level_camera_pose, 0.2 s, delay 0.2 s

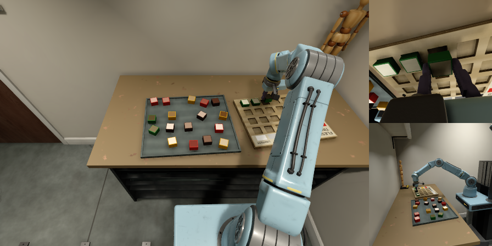R 398 603 657, 1 100 1, 99 -1 14, 35. Base. Camera 662, 0 78 63, 100 0 0
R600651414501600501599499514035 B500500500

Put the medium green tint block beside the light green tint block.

R600655414500600501599500514025
